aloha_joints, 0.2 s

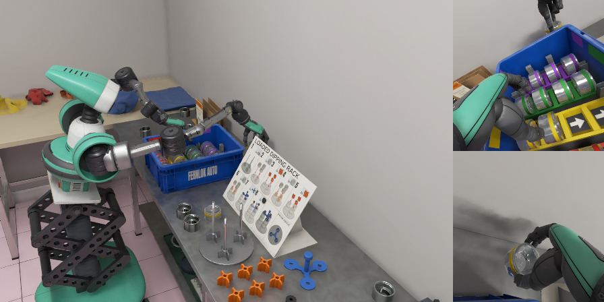R joints 114 15 -86 35 67 -73 41, 784 -207 139, -2 2 -100, 94 -34 -2, 60, tips 16 9 125, 24 83 125, 6 85 125, -10 42 57, -22 41 51. L joints 132 22 -97 118 68 -83 107, 482 -55 143, 14 -15 -98, -99 -11 -12, 75, tips 15 -1 124, 24 -91 126, 6 -91 126, -10 -41 61, -22 -39 56. Torso joints 144. Base. Camera -100 -1698 1059, 39 78 -49, 90 -44 1
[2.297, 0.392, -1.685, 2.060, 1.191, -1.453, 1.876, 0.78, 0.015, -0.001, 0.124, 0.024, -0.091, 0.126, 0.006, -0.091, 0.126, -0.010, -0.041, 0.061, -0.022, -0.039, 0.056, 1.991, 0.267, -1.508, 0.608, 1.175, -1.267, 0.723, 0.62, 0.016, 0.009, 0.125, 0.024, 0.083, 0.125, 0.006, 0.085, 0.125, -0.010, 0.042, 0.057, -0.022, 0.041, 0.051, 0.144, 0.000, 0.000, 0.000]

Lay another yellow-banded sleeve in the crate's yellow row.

[2.335, 0.437, -1.645, 2.104, 1.103, -1.498, 2.062, 0.77, 0.015, -0.001, 0.124, 0.024, -0.091, 0.126, 0.006, -0.092, 0.126, -0.010, -0.041, 0.064, -0.022, -0.040, 0.058, 2.072, 0.231, -1.454, 0.547, 1.203, -1.388, 0.699, 0.47, 0.016, 0.028, 0.123, 0.023, 0.074, 0.125, 0.006, 0.076, 0.124, -0.010, 0.042, 0.056, -0.021, 0.041, 0.051, 0.144, 0.000, 0.000, 0.000]
